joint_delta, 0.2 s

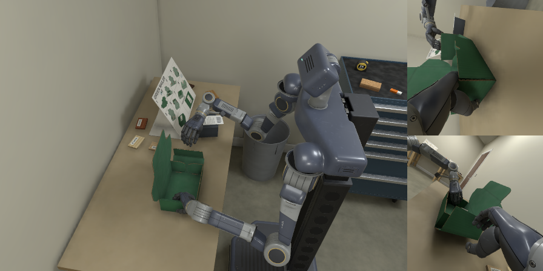R joints 44 30 -25 78 79 -94 -76, 498 -204 119, 17 46 -87, 31 81 49, 44, tips 15 17 124, 21 76 125, 4 76 125, -12 77 122, -27 79 109. L joints 65 27 -80 90 63 -54 -97, 515 125 23, 60 -4 -80, 1 100 -5, 5, tips 11 -39 123, 21 -57 124, 4 -59 124, -12 -60 121, -28 -61 109. Torso joints 598. Base. Camera 350 957 1241, 6 -73 -68, -99 -10 2

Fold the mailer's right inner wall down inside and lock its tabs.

R458572498348570440392501t500500500i500500500m500500500r500500500 L496499500489503506492496t505485495i500508497m500502499r500501500l500501500 B500500500
